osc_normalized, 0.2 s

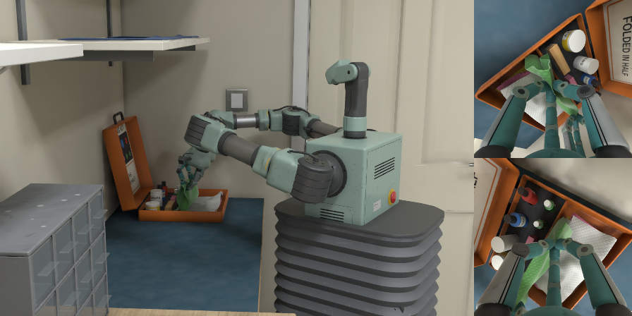R 730 -158 110, 44 2 -90, -78 -48 -39, 2, tips 0 -7 146, 6 7 147, -7 7 146. L 652 -25 120, 42 6 -90, 78 48 40, 3, tips 0 8 146, 6 -8 147, -7 -8 147. Base. Camera -628 1514 643, 56 -80 -21, -82 -57 0

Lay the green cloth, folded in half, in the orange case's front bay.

[-0.056, -0.039, -0.035, 0.010, -0.010, 0.001, 1.00, 0.000, 0.000, 0.000, 0.000, 0.000, 0.000, 0.000, 0.000, 0.000, -0.054, -0.032, -0.038, 0.000, 0.000, 0.000, 1.00, 0.000, 0.000, 0.000, 0.000, 0.000, 0.000, 0.000, 0.000, 0.000, 0.000, 0.000, 0.000]
